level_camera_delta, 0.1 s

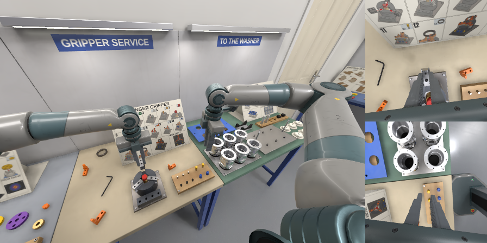R 120 428 412, -1 100 0, 17 0 -99, 22. L -201 496 375, -1 100 1, 91 0 42, 16. Base. Camera 588, 0 57 82, 100 0 0

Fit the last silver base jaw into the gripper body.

R499500500500500500500 L500507500500500500484 B500500500
